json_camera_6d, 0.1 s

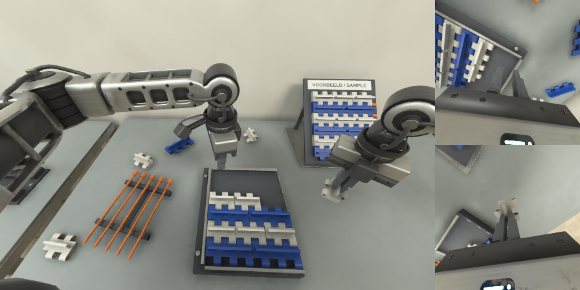R 294 96 398, 0 70 71, 81 42 -42, 5. L 6 42 443, 0 71 70, -22 -68 70, 21. Base. Head 10 45. Camera 454, 0 -71 -71
{"right": {"position": [0.294, 0.096, 0.398], "rotation": [0.591, -0.574, 0.567, 0.807, 0.416, -0.419], "gripper": 0.005}, "left": {"position": [0.006, 0.042, 0.443], "rotation": [-0.976, 0.154, -0.156, -0.219, -0.684, 0.696], "gripper": 0.021}, "base": [0.000, 0.000, 0.000], "head": [0.171, 0.784]}

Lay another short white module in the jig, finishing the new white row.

{"right": {"position": [0.270, 0.095, 0.394], "rotation": [0.710, -0.499, 0.497, 0.704, 0.503, -0.501], "gripper": 0.000}, "left": {"position": [-0.021, 0.021, 0.464], "rotation": [-0.950, 0.220, -0.221, -0.311, -0.669, 0.675], "gripper": 0.021}, "base": [0.000, 0.000, 0.000], "head": [0.171, 0.784]}
